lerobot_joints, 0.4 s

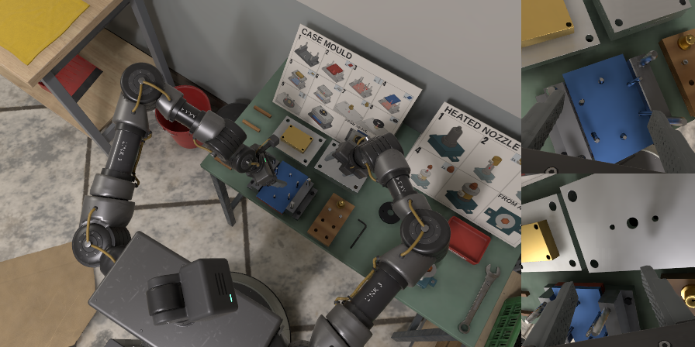R joints 99 20 -110 75 -55 24 -23, 627 -100 112, 2 39 -92, -8 -92 -39, 64. L joints 105 22 -111 121 -50 -20 -33, 511 49 130, 37 -37 -85, -62 -78 7, 84. Torso joints 706. Base. Camera 82 -179 1347, 30 20 -93, 51 -86 -2
{"right_j1.pos": 99.4, "right_j2.pos": 19.5, "right_j3.pos": -109.5, "right_j4.pos": 75.4, "right_j5.pos": -55.1, "right_j6.pos": 23.7, "right_j7.pos": -22.7, "right_grip.pos": 58, "left_j1.pos": 105.3, "left_j2.pos": 21.7, "left_j3.pos": -110.6, "left_j4.pos": 121.0, "left_j5.pos": -50.4, "left_j6.pos": -20.0, "left_j7.pos": -32.6, "left_grip.pos": 76, "t1.pos": 706.4, "forward.pos": 0.0, "left.pos": 0.0, "turn_left.pos": 0.0}

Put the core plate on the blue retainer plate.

{"right_j1.pos": 93.1, "right_j2.pos": 35.0, "right_j3.pos": -107.1, "right_j4.pos": 70.1, "right_j5.pos": -43.7, "right_j6.pos": 37.4, "right_j7.pos": -36.2, "right_grip.pos": 54, "left_j1.pos": 98.7, "left_j2.pos": 29.6, "left_j3.pos": -110.1, "left_j4.pos": 96.0, "left_j5.pos": -34.6, "left_j6.pos": 7.6, "left_j7.pos": -84.0, "left_grip.pos": 76, "t1.pos": 706.4, "forward.pos": -0.1, "left.pos": 0.0, "turn_left.pos": 0.0}
